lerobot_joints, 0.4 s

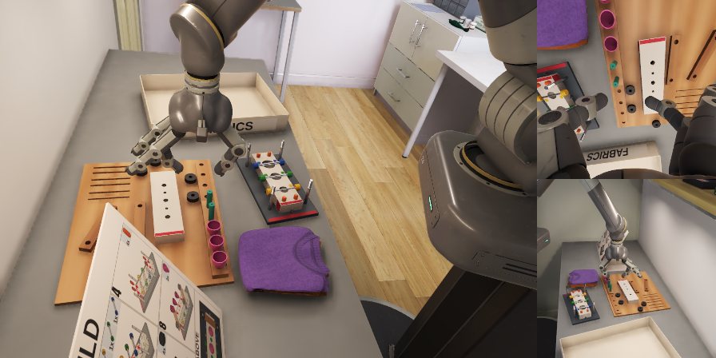R joints -20 35 -22 109 8 46 -46, 580 16 123, 1 1 -100, 95 33 1, 61, tips 0 -43 168, 30 124 158, 0 41 170, -30 124 157. Torso joints 772. Camera 367 574 588, 10 -77 -62, -96 -23 14
{"j1.pos": -19.5, "j2.pos": 34.6, "j3.pos": -22.1, "j4.pos": 108.8, "j5.pos": 8.1, "j6.pos": 46.2, "j7.pos": -45.5, "grip.pos": 40, "thumb_x.pos": 0.0, "thumb_y.pos": -43.0, "thumb_z.pos": 167.6, "index_x.pos": 30.3, "index_y.pos": 123.6, "index_z.pos": 158.1, "middle_x.pos": 0.0, "middle_y.pos": 41.1, "middle_z.pos": 169.9, "ring_x.pos": -30.3, "ring_y.pos": 124.2, "ring_z.pos": 156.8, "t1.pos": 772.4}

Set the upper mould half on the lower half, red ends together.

{"j1.pos": -16.1, "j2.pos": 43.8, "j3.pos": -16.7, "j4.pos": 97.5, "j5.pos": 7.6, "j6.pos": 46.4, "j7.pos": -52.2, "grip.pos": 40, "thumb_x.pos": 0.0, "thumb_y.pos": -42.6, "thumb_z.pos": 167.4, "index_x.pos": 30.3, "index_y.pos": 124.7, "index_z.pos": 157.1, "middle_x.pos": 0.0, "middle_y.pos": 41.2, "middle_z.pos": 170.0, "ring_x.pos": -30.3, "ring_y.pos": 124.1, "ring_z.pos": 156.9, "t1.pos": 772.4}
